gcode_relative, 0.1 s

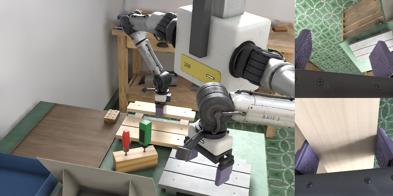R -77 -409 79, 0 0 -100, -77 -63 0, 87. L 460 410 521, 0 0 -100, 0 -100 0, 94. Base. Camera 979 856 1088, -53 -69 -50, -80 60 2

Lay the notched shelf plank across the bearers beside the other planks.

T1 G91 G1 X-0.7 Y0.6 Z-8.6 A0.0 B0.0 C0.0 S76.8
